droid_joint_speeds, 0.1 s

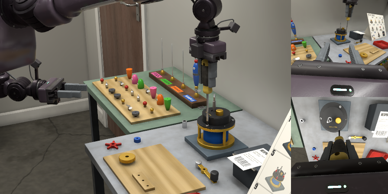R joints 135 70 -142 94 -81 13 -53, 444 -462 230, 0 -1 -100, -31 -95 1, 33. L joints -28 30 -38 121 -13 11 1, 297 -77 159, 50 -87 1, -87 -50 0, 49. Torso joints 780. Base. Camera -629 -1207 693, 69 63 -36, 67 -75 -4

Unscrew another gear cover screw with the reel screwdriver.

[0.00, -0.04, -0.03, -0.05, 0.03, 0.02, -2.12, 1.00, 0.00, 0.00, 0.00, 0.00, 0.00, 0.00, 0.00, 0.55, 0.000, 0.000, 0.000, 0.00]
